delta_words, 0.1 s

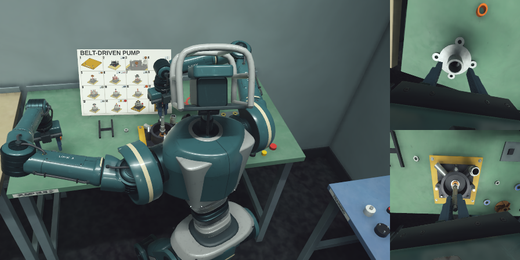R -68 916 1085, 0 100 0, 89 0 47, 12. L -490 999 925, 0 100 1, 92 0 40, 59. Base. Camera 1082, 5 68 73, 100 -7 0

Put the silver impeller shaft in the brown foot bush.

R down 2 close 12 L right 0 B500500500
